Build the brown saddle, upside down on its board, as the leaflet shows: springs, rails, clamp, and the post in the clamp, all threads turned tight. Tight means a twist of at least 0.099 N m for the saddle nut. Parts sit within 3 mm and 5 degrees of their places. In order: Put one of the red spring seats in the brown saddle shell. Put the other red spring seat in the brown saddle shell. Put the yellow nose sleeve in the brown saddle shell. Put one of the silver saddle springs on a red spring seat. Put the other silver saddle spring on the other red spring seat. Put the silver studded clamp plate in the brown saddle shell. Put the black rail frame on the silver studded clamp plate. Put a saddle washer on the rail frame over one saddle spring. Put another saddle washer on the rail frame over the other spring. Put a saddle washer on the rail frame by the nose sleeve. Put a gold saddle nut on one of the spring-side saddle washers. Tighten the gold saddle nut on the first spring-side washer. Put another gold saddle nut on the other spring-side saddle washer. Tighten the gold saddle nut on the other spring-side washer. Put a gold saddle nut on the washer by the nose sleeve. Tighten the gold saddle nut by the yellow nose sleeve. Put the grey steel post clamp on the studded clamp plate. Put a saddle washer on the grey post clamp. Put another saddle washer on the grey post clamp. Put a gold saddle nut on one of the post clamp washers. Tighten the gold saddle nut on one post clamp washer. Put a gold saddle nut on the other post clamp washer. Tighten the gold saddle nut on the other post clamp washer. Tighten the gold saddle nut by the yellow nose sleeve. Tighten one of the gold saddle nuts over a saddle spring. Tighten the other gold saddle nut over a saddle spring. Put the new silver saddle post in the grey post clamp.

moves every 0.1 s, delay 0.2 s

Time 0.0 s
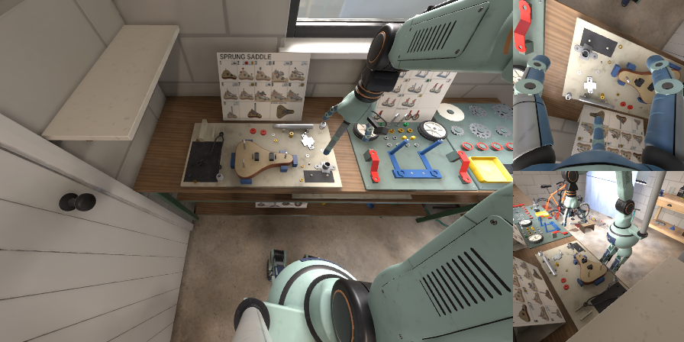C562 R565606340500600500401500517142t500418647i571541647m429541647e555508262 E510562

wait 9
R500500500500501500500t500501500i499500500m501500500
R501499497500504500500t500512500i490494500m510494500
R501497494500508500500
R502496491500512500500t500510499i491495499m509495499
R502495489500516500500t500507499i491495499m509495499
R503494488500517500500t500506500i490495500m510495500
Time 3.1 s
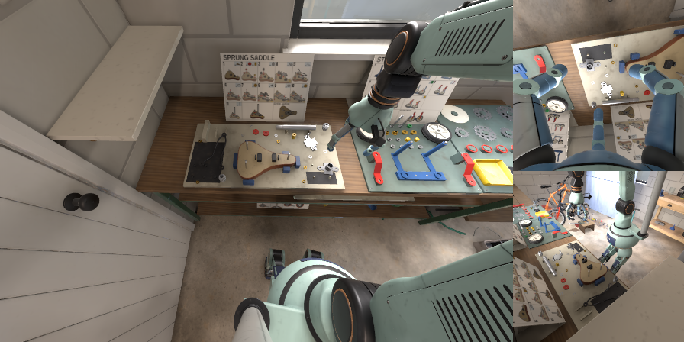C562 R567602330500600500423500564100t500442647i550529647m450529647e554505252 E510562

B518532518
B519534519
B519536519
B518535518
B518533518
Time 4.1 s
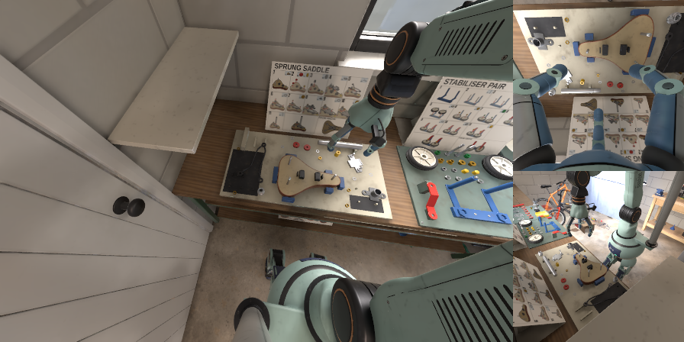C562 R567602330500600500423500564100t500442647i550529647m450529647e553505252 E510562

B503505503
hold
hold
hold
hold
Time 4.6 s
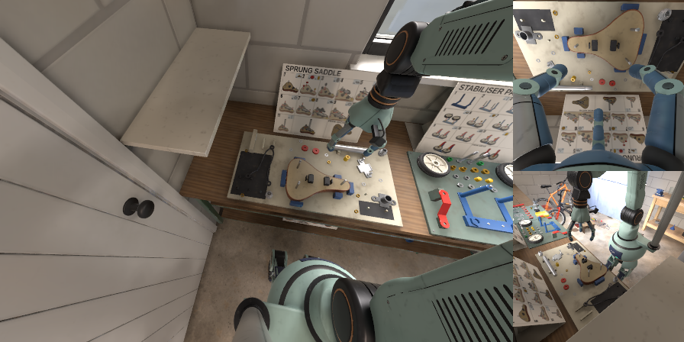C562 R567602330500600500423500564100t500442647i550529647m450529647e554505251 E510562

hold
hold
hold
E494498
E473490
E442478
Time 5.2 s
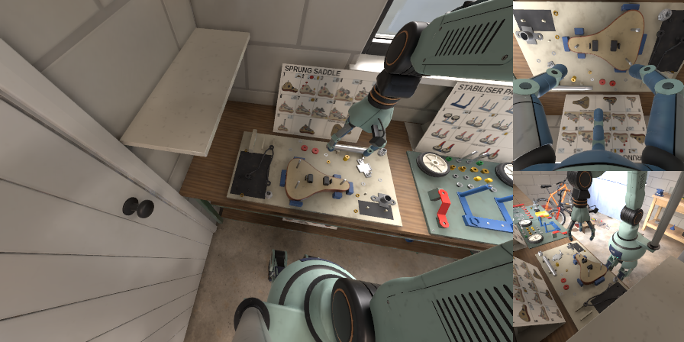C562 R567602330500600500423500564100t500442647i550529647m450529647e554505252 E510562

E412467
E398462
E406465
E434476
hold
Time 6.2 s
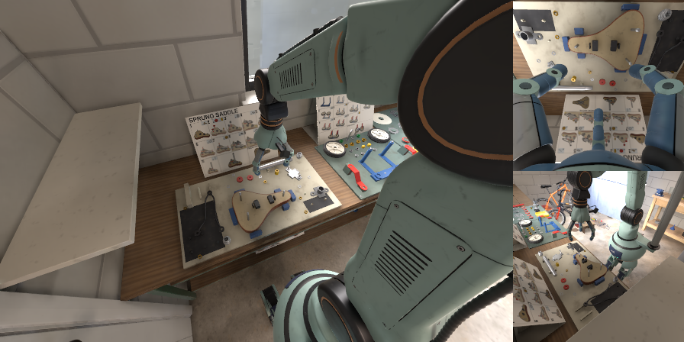C550 R508605349500600500401500515100t500442647i550529647m450529647e537508275 E479551

R498505504t500504500i498499500m502499500
R495511508t500514500i490494500m510494500
R492519513t500513500
R490525517i490494499m510494499
R488530521t500508495i490494492m510494492
R487532523t500510490i490494489m510494489
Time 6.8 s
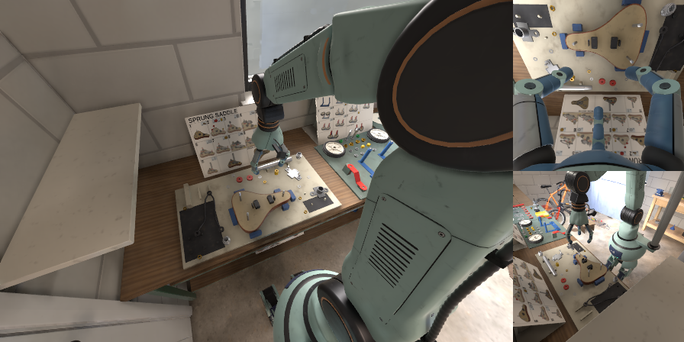C550 R506609352500600500401500515082t500453647i543525647m457525647e535510280 E478551

R487532523t500512487i489494488m511494488
R487533523t500510491i498499497m502499497
R487532523t500508498i494497499m506497499
R487532523t500496504i497498498m503498498
R486534523t500497500i497498497m503498497
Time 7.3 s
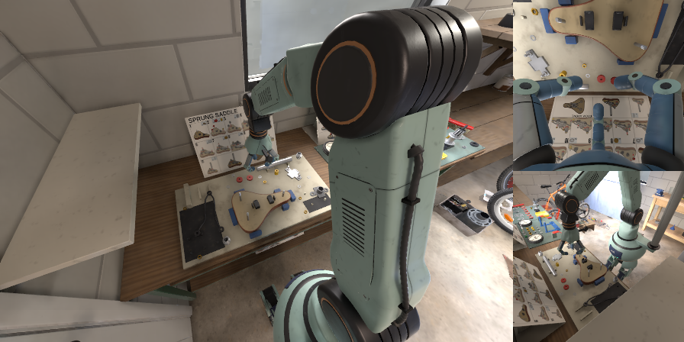C550 R500625363500600500401500515050t500467636i529516635m471516635e528518297 E478551

R487534522t500499497
R489535520t500504496i500500499m500500499
R491536517t500504498i493496496m507496496
R493535512t500509497i485491491m515491491
R495533509t500499500i498499499m502499499
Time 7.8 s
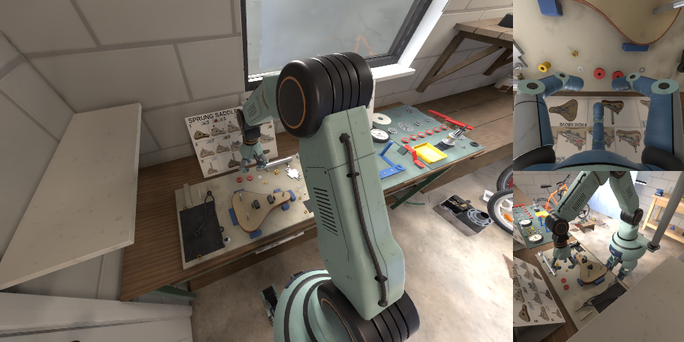C550 R493643375500600500401500514044t500468634i525515633m475515633e520532313 E478551

R497532506t500499500i506503503m494503503
R498531503
R499523501
R500515500
R500507500
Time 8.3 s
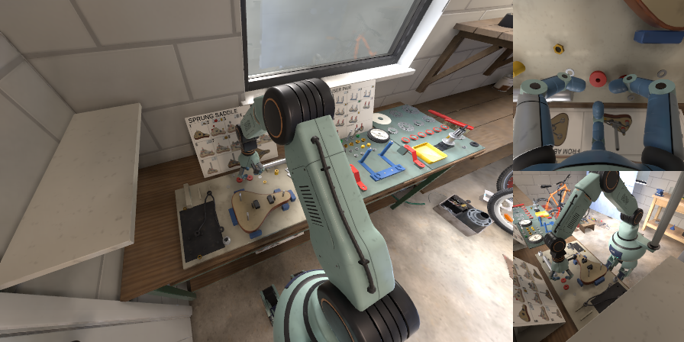C550 R490663381500600500401500515038t500471632i523513632m477513632e516544322 E478551

hold
R500500500
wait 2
R500503501
R500507501
R500508501
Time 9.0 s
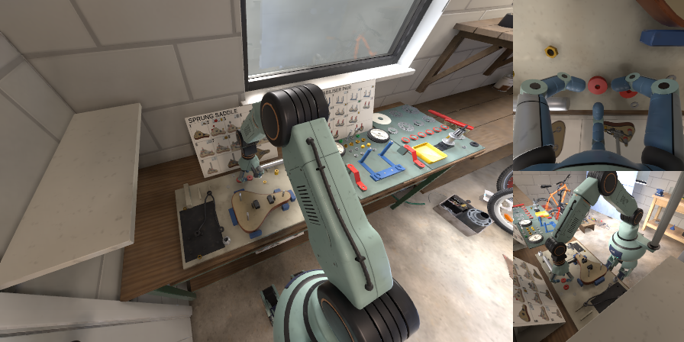C550 R490668381500600500401500515042t500471632i525514633m475514633e515546323 E478551

R500507500
hold
hold
R500500500t500506500i495498500m505498500
hold
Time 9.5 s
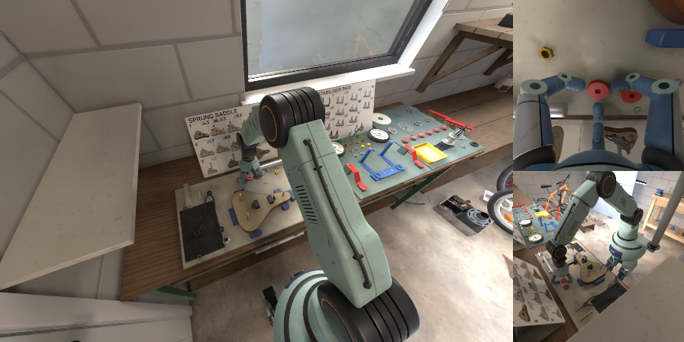C550 R490671382500600500401500515042t500471632i525514633m475514633e515548325 E478551

hold
Rt500503500i496497500m504497500
Ri496497500m504497500
Rt500502500i496497500m504497500
Rt500503500i495498500m505498500
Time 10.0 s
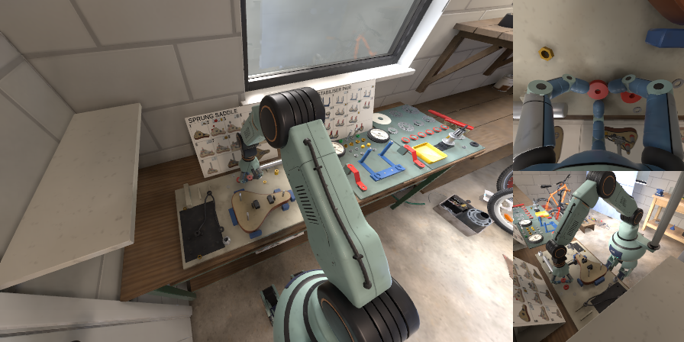C550 R490671382500600500401500515030t500477632i520512633m480512633e515548325 E478551

Rt500499500i499500499m501500499
Rt500501498i496498497m504498497
Rt500502498i495497496m505497496
Ri496497497
Rt500504498i495497497
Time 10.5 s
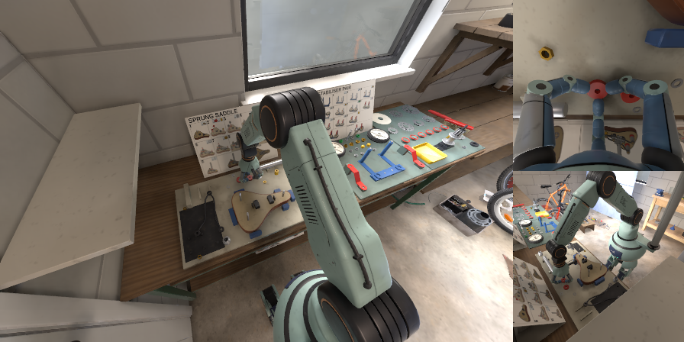C550 R490671382500600500401500515025t500478632i517510632m483510632e515548325 E478551

Ri494497497m506497497
Rt500505498i494496496m507496496
Ri493496496
R500499500
R500490500
R500479498
R500466490
R500459481
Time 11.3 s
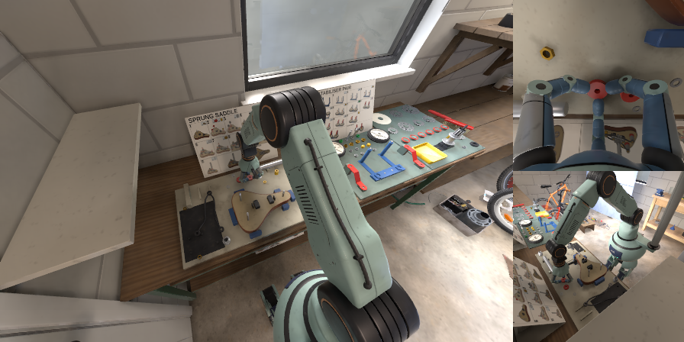C550 R490669381500600500401500515025t500478632i517510632m483510632e515547324 E478551

R500460468
R499468457
R499476450
R500482447
R500484446
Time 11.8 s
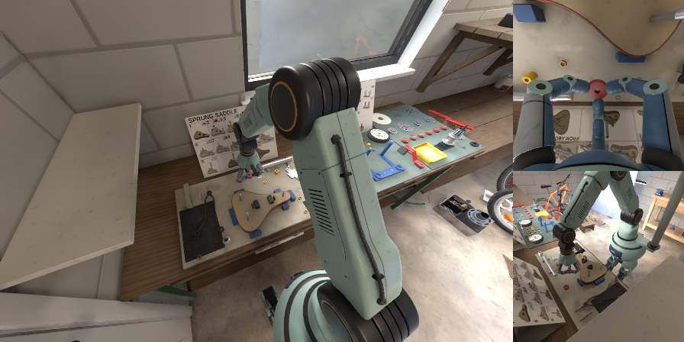C550 R490650368500600501401499515025t500478632i517510632m483510632e518530310 E478551

R499484446
R499485446
R500486448
R500490453
R500497462t500505497i494496496m506495496
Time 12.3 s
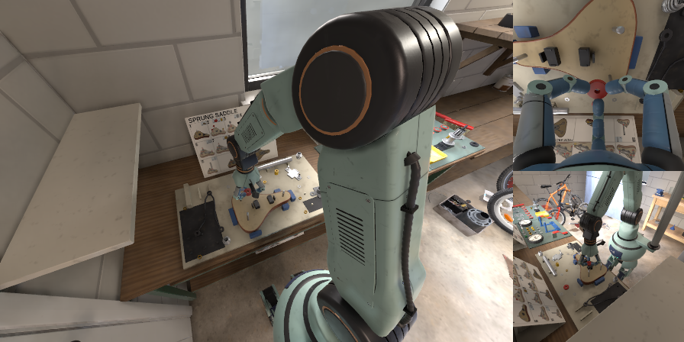C550 R489641339500600501401500515025t500478632i517510632m483510632e524516290 E478551

R499507477
R499514489
R500511496
hold
hold
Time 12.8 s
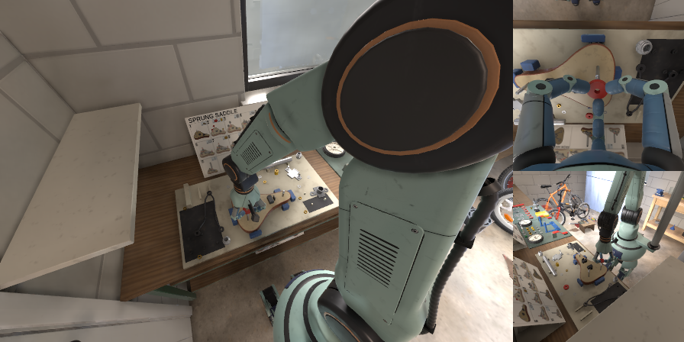C550 R489642322500600501401500515025t500478632i517509632m483510632e526512282 E478551

hold
hold
R500503501
R501505500
R501506500
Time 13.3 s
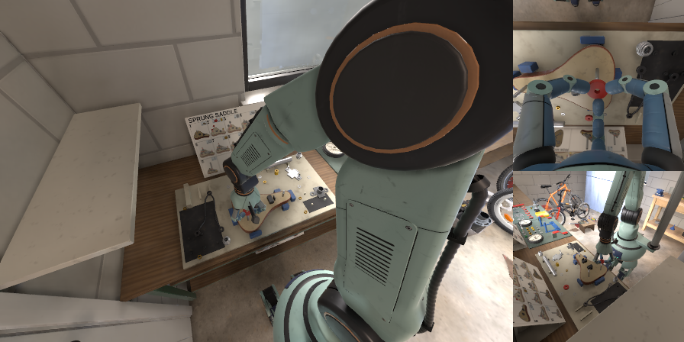C550 R489643322500600500401500515025t500478632i517509632m483510632e526512282 E478551

R500505500
R500505500
R500506500
R501506500
R500504500
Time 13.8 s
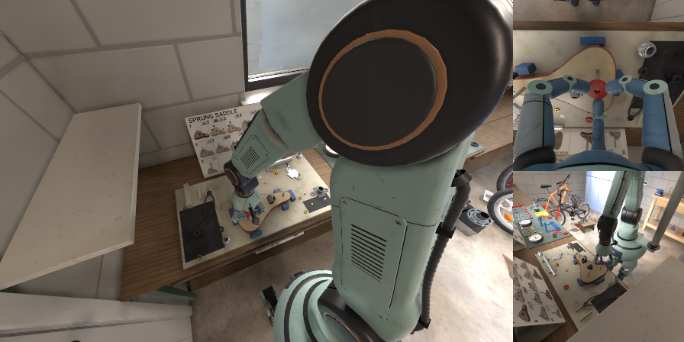C550 R489645322500600500401500515025t500478632i517509632m483510632e524513284 E478551

hold
hold
R500509500
R501519500m505494496
R501526500
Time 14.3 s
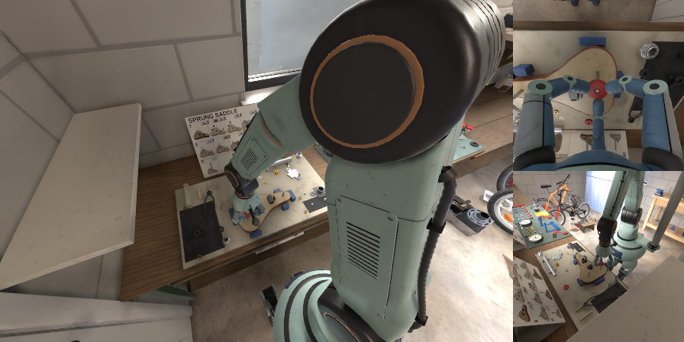C550 R489647322500600500401500515025t500478632i517509632m483510632e523514285 E478551

R500528499
R500522499
R500514500
R501506500
Ri496496498m505496497
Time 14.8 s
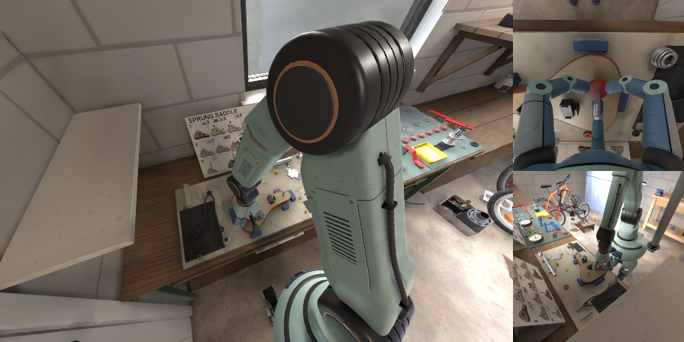C550 R490660322500600500401500515025t500478632i517509632m482509632e517520293 E478551

hold
hold
Rt500502499i498498499m502498499
Rt500499500i500500499m500499500
Rt500498500i502501500m498501500
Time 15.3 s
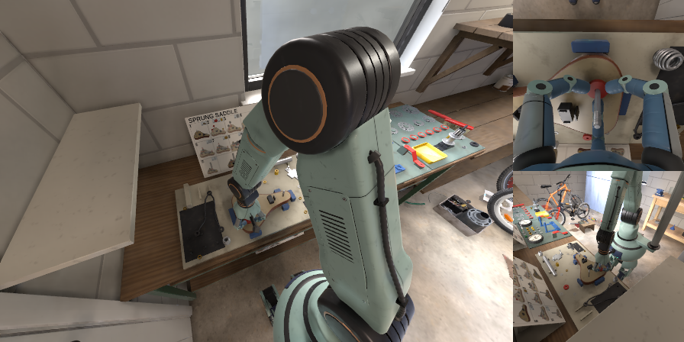C550 R490661322500600500401500515025t500478632i518509633m483509632e516521294 E478551

Rt500496500i503502500m496502500
Rt500497500i503502500
Ri503502500m497502500
Rm499502500
Ri501501500
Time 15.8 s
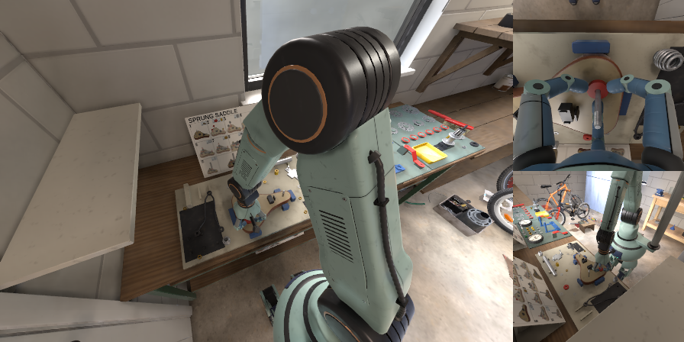C550 R490661322500600500401500515030t500475632i520511633m480510633e516521294 E478551

hold
hold
R499491500
R499480502
R498470510
R496464520t500497500i504502500m496502500
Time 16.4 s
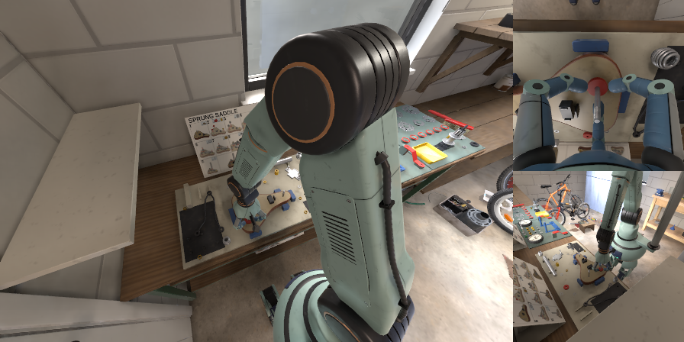C550 R490658322500600500401500515034t500474632i522512633m479512633e517520293 E478551

R492470533
R490481544i503502500
R488492550
R488498551
R488500551
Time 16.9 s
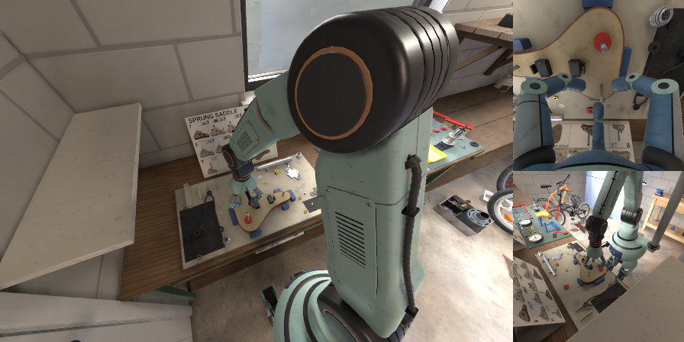C550 R486644338500600500401500515041t500472632i525514633m475514633e522517291 E478551

R488502552
R489506551
R489512549
R491522540
R493532531
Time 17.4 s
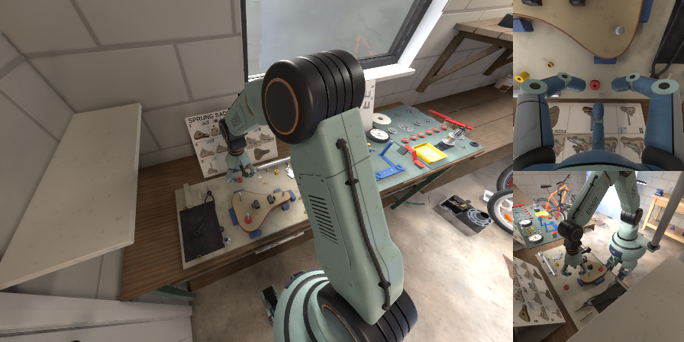C550 R480645366500600499401500515042t500472632i525514633m475514633e516528306 E478551

R496538519501501500500
R498539510
R499533503
R499522500
R500511499
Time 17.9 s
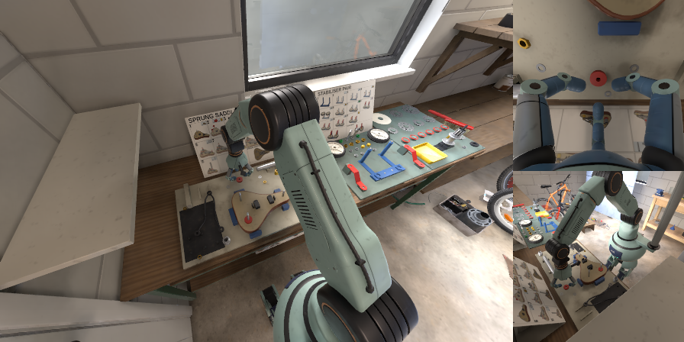C550 R477663378501600499401501515042t500472632i525514633m475514633e510545320 E478551

hold
hold
R500500500
R500501500
R500505500
R500508500
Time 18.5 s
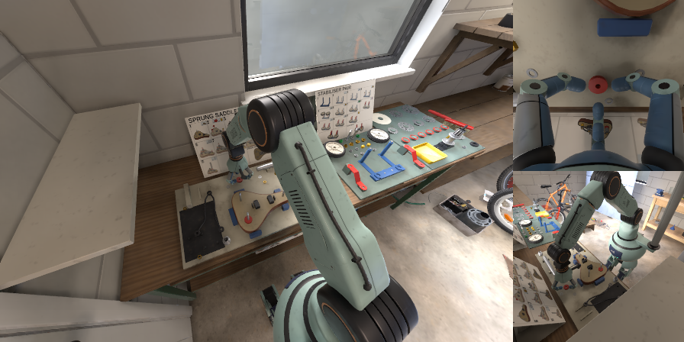C550 R477667379500600500401500515042t500472632i525514633m475514633e509548322 E478551

R500508500
R500507500
R500504500
hold
Rt500506500i496498500m505498500
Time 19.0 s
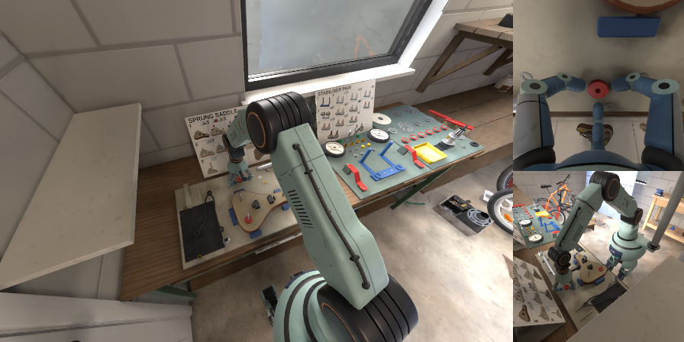C550 R477671379500600500401500515042t500472632i525514633m475514633e508550323 E478551

hold
Ri496498500m505498500
Rt500503500i496497500m504497500
Ri496497500m504497500
Rt500502500i496498500m504497500
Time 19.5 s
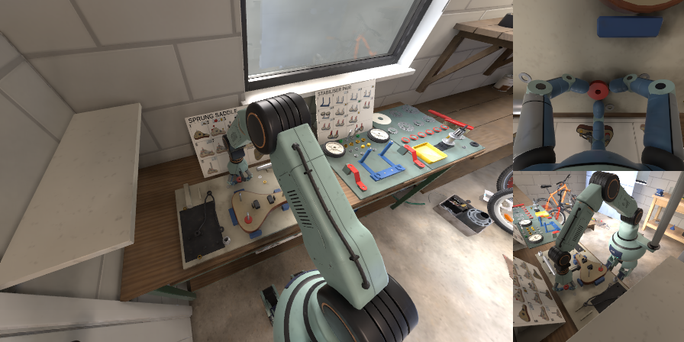C550 R477671379500600500401500515032t500477632i522513633m479513633e508550323 E478551

Rt500503500i495498500m505497500
Rt500498500i495498500m500500499
Rt500500499i498499498m502499498
Rt500502498i495498496m505497496
Ri496498497m506497497
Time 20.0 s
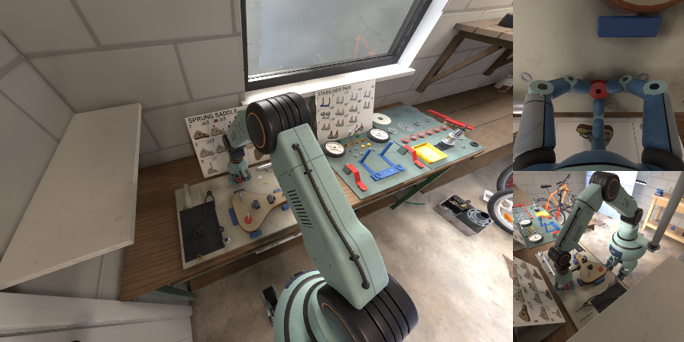C550 R477671379500600500401500515025t500479633i518510633m482510634e508550323 E478551

hold
hold
R500491499500499500500i495498497
R500481495t500503498
R502473483500498500500
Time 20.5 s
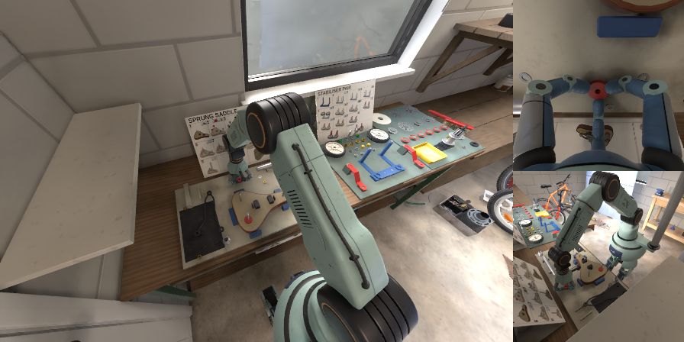C550 R477670378500600500401500515025t500478632i517509632m482510633e508550323 E478551

R504468471500496500500
R505467463499494500500
R505468458499493500500t500504498i494497497m507496496
R505469457499494500500t500505498i494497496m508495495
R505470458499494500500i493496496
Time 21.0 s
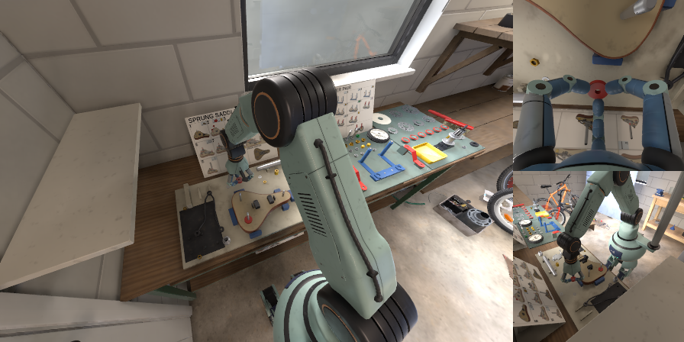C550 R479655365500600500400500508025t500478632i517510632m482510633e512536313 E478551

R504474463499495500500
R504480471499496499500t500505497
R503491481499497499500i493497496
R501502489499498500500
Rt500504498i496498498m506497497
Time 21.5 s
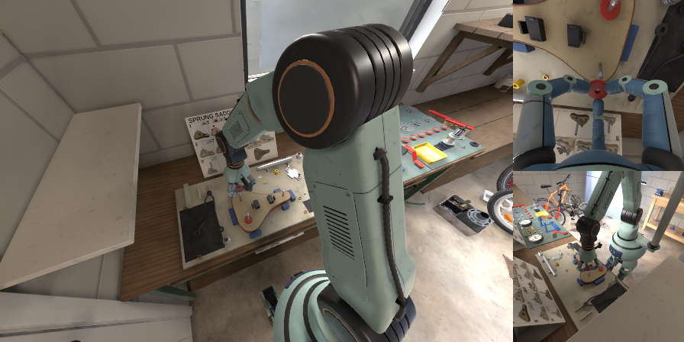C550 R481641346500600500400500499025t500478632i517509632m482510633e518520296 E478551

R500502499
hold
hold
hold
R500502500
R500505500
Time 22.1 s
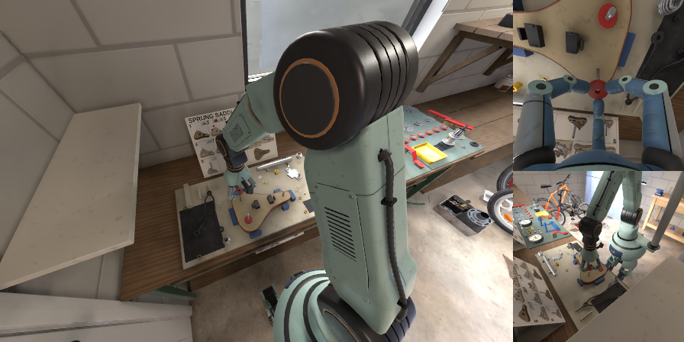C550 R481643344500600500400500498025t500478632i517509633m483510633e519520295 E478551

R500506499
R500506499
R500506500
R500506500
R500506500
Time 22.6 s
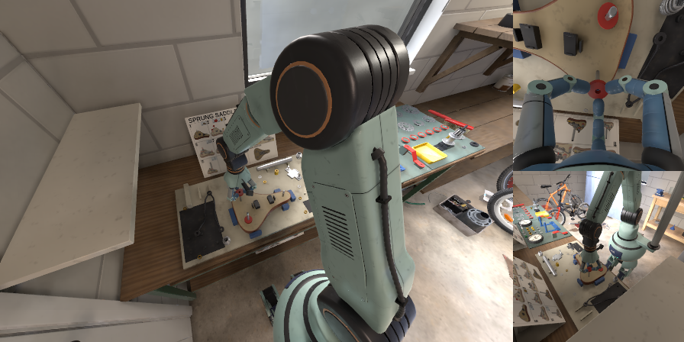C550 R481645343500600500400500498025t500478632i517509633m483510633e518521296 E478551

hold
R500501500
R500500499501500500500
hold
R500500500i495498498m506496496
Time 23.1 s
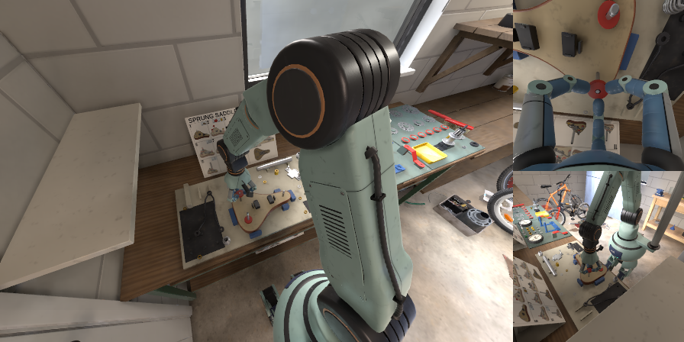C550 R481647343500600500400500498025t500478632i517509633m483510633e517522297 E478551

hold
R500506500m506495496
R500515500i495498497
R500524500
R500529500
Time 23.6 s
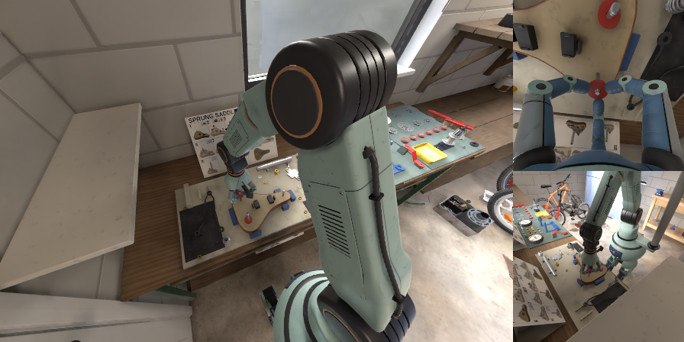C550 R481648343500600500400500498025t500478632i517509633m483510633e517522297 E478551

R500525499t500505497m507496495
R500516499i494498497m508495495
R500508499
hold
R500501500
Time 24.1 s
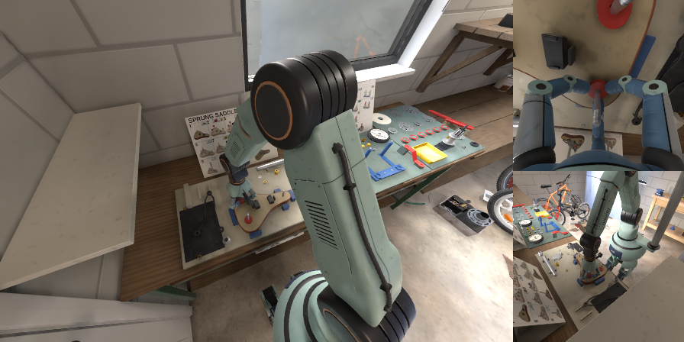C550 R481660343500600500400500498025t500478632i517509633m482510633e512528303 E478551

hold
R500500500
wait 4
Rt500503498i497498498m504497497
Rt500501500i499500500m501500500
Rt500498500i502501500m498501500
Rt500496500i504502500m496502500
hold
Rt500498500i504502500m497502500
hold
Ri501501500
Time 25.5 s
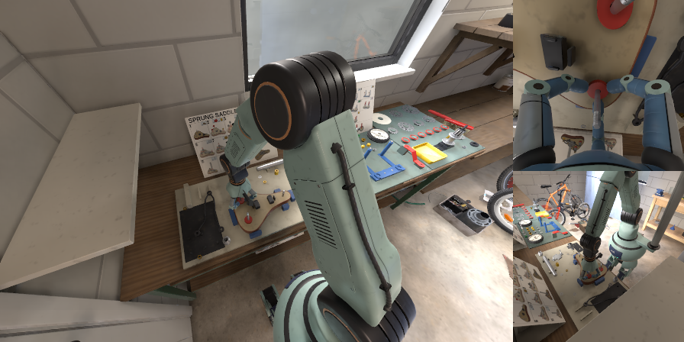C550 R481661343500600500400500498032t500475632i520511633m480511633e512528304 E478551

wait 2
R500492500
R500482500
R501471500
R501465501t500501500i499499499m501500499
R504470504499497500500t500502500i499500500m501500500
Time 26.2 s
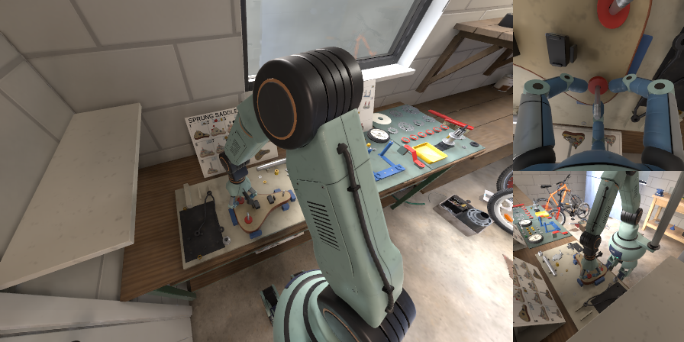C550 R481657343500600500400500498035t500474632i522512633m478512633e513526301 E478551

R509482509499494500500
R516496518500490499500
R522506524500486499500
R525510527500483500500
R527511528500482500500
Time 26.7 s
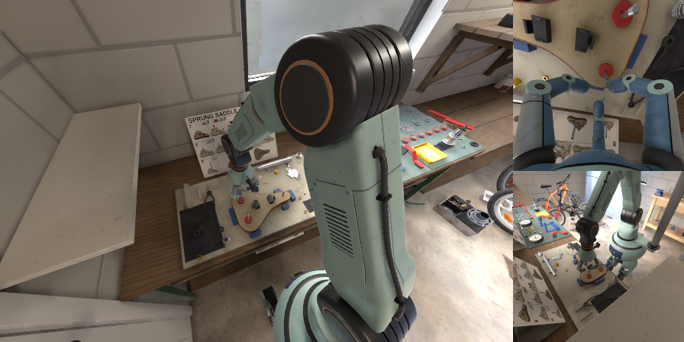C550 R485645348500600500401500489032t500476632i521512633m479512633e519521298 E478551

R528511528500482500500
R528510529501482500500
R527510528501482500500
R527511528500483500500
R527511528500483500500
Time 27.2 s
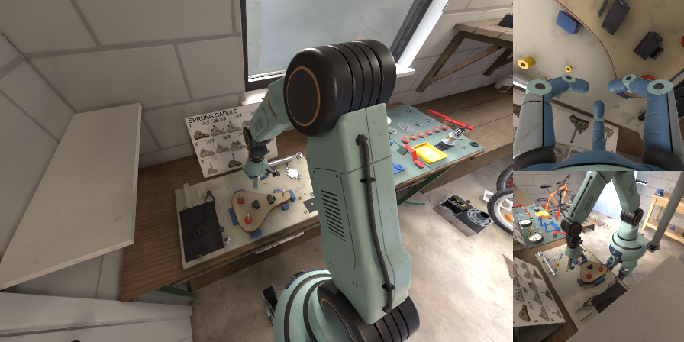C550 R500651363500600500410500457032t500476632i521512633m479512633e523526307 E478551

R527511528501482499500
R527510528501482499500
R527510528501483500500
R525510526501484500500
R522510523501486500500
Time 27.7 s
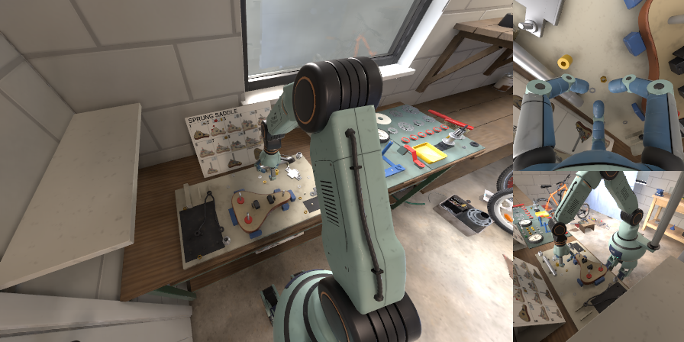C550 R513656376500600499427500432032t500476632i521512633m479512633e529534318 E478551

R514511515500491500500
R507512507500495500500
R503508502
hold
R500500500
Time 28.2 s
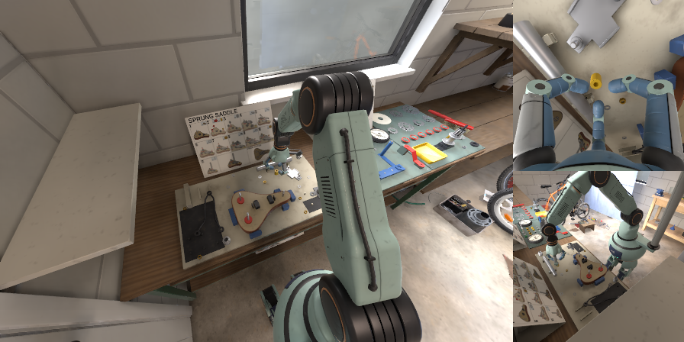C550 R524662388500600499446499416032t500476632i521512633m479512633e533542325 E478551

hold
R499501500
R499506500
R499512500
R499513500
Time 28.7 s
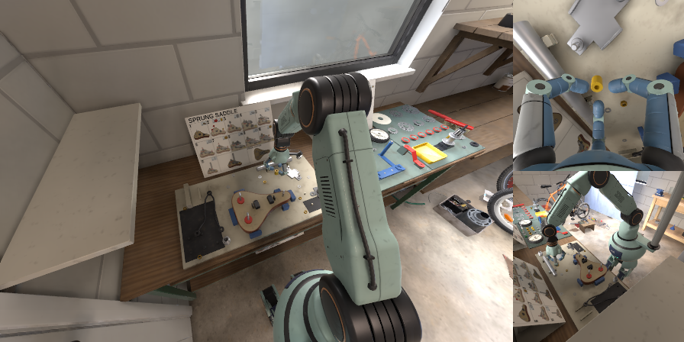C550 R525664388500600500446500416032t500476632i521512633m479512633e533542326 E478551

R500510500
R500505500
R500502500
hold
Rt500504500i496497500m504497500
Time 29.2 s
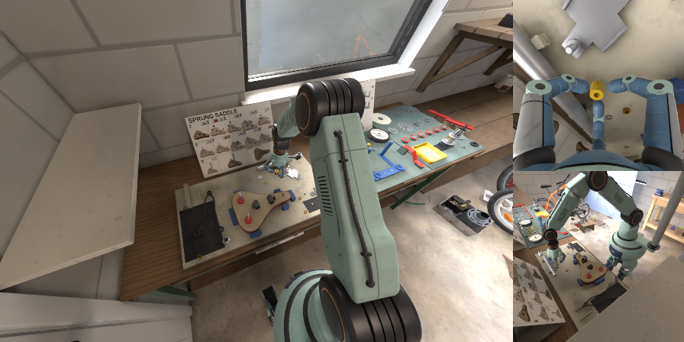C550 R524668388500600500446500416032t500476632i521512633m479512633e532545328 E478551

hold
Rt500504500i495497500m505497500
Rt500503500i495497500m505497500
Rt500503500i495497500m505498500
Rt500503500i495497500m505497500
Rt500504500i495497500m502499500
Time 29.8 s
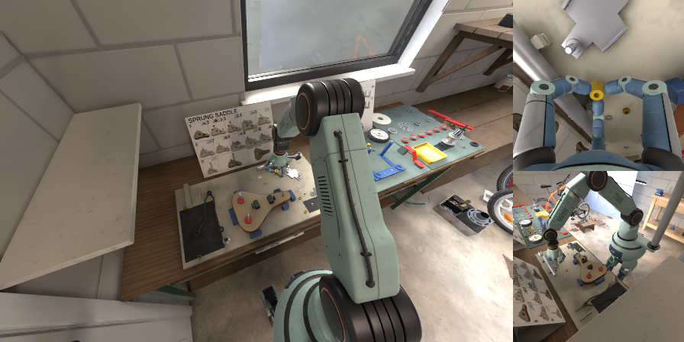C550 R524669388500600500446500416021t500481632i516509633m484509633e532545328 E478551

Rt500500499i499499499m501499499
Rt500501498i496498496m504497496
Rt500503497i494497495m507496495
Ri495497496m506497496
Rm505497497
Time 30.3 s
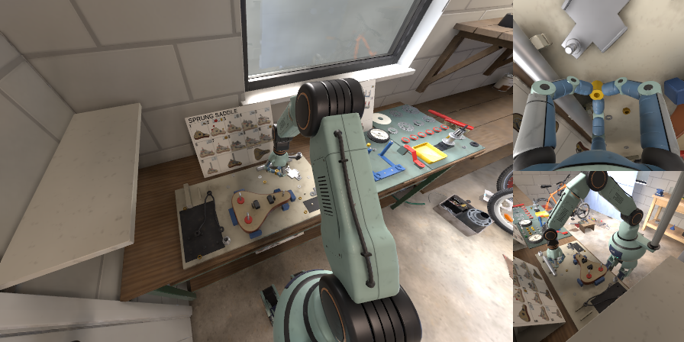C550 R524669388500600500446500416015t500482632i512507632m487508632e532545328 E478551

Ri496498498
hold
hold
R501492496
R501484490
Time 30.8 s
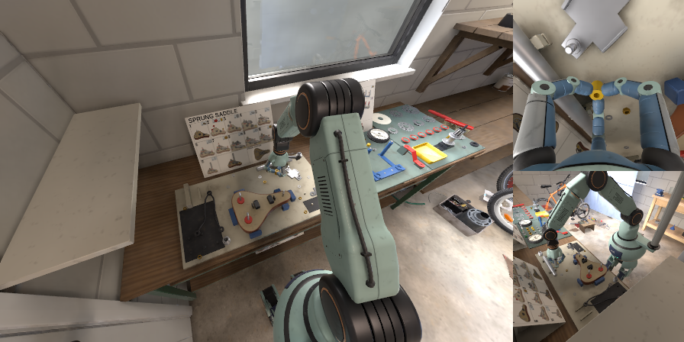C550 R524669388500600500446500416015t500483632i512507632m487507632e532545328 E478551

R502478477
R503476465
R503474458i495497497
R503473454t500504498m506496496
R504473454t500505498i494496496
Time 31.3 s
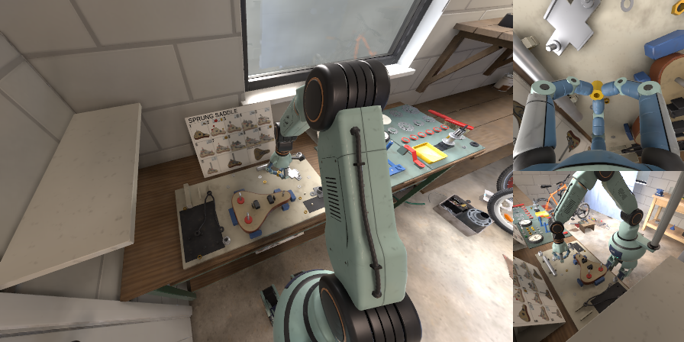C550 R525659376500600500446500416015t500483632i512507632m487507632e533535320 E478551

R504474455
R503477461
R502482467
R501494479
R501503490
